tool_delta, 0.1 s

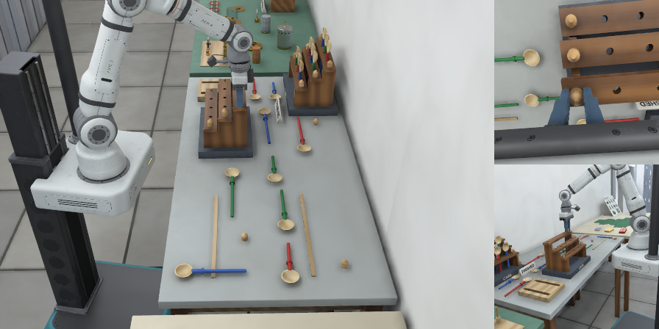R -23 909 1548, 0 100 0, -4 0 100, 18. Base. Camera 1969, 0 60 80, 100 0 0

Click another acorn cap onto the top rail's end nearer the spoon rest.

R499500502500500500482 B500500500
